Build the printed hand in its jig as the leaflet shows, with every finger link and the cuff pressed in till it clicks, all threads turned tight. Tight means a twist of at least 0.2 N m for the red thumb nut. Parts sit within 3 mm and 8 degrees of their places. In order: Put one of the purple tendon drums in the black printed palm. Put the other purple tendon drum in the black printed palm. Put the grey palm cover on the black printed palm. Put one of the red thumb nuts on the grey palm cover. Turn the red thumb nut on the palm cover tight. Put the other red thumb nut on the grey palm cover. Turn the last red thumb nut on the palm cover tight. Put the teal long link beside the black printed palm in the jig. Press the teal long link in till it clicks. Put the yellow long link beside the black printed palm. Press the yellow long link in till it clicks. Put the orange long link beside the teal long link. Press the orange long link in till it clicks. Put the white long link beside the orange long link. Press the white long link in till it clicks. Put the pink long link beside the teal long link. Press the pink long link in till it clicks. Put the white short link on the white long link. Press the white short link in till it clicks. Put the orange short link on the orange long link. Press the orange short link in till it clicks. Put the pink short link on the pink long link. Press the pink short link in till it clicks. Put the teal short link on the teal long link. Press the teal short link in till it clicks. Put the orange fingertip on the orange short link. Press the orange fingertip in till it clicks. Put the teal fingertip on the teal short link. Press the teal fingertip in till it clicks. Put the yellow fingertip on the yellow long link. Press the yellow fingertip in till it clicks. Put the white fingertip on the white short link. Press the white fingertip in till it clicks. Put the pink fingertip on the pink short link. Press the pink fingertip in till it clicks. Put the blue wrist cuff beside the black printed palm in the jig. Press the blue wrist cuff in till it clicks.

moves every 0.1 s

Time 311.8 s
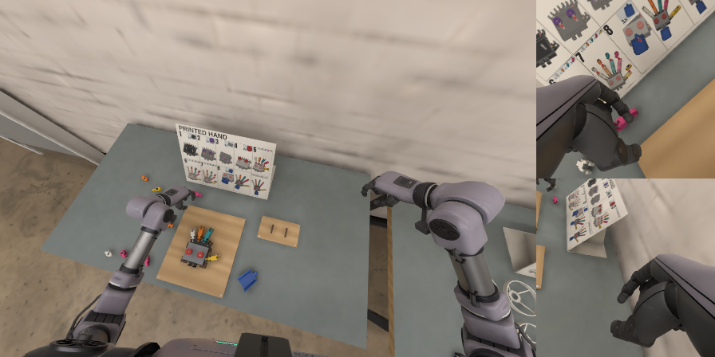C566 R584635293500600500438500579013t515527624i522566625m505544574r489540566l473538559e621619204 L413693309498600493465493407017t515476624i522431625m505457574r489460566l473463560e396638208

L498501541507476499500
L499501531506482500500
L499501520504488500500
L499501511502493500500
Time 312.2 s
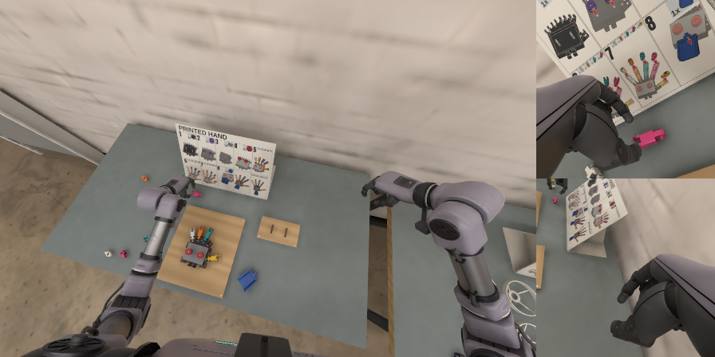C566 R584635293500600500438500579013t515527624i522566625m505544574r489540566l473538559e621619204 L412693321501600499488499401017t515476624i522431625m505457574r489460566l473463560e407644216

L500500504501497501500
hold
hold
hold
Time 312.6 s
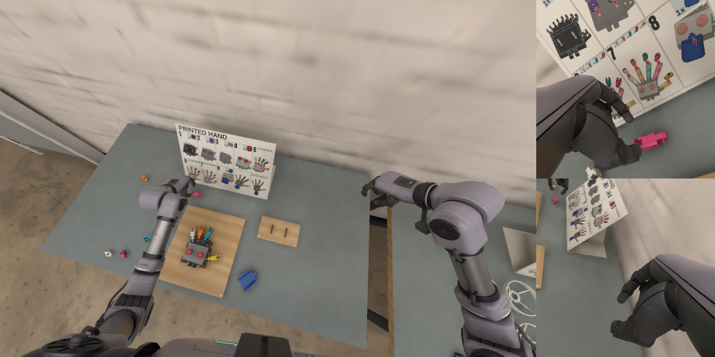C566 R584635293500600500438500579013t515527624i522566625m505544574r489540566l473538559e621619204 L413693321500600500489500401017t515476624i522431625m505457574r489460566l473463560e409645216

L499509500
L500518500
L500523500
L500524500t500499500i500501500
